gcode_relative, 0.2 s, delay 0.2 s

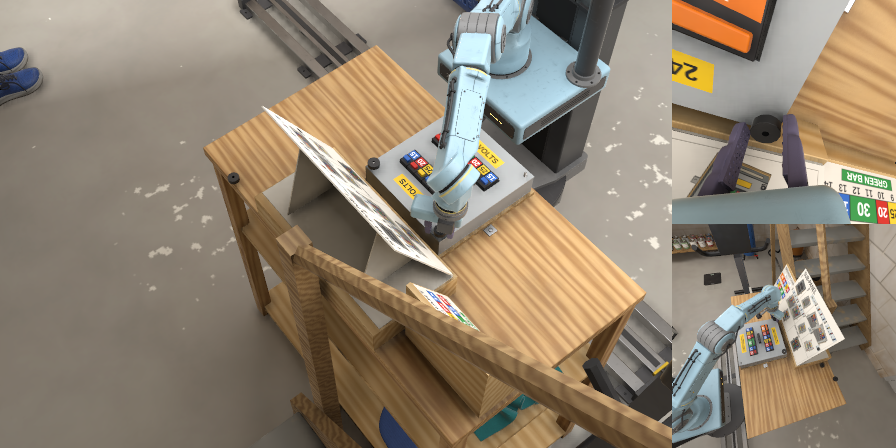R 586 406 86, 1 0 -100, -58 81 0, 36. Base. Camera 1253 1090 1613, -27 -47 -84, -81 59 -6

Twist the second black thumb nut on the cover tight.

G91 G1 X-1.7 Y-6.7 Z-0.3 A-0.5 B-0.1 C23.0 S36.0
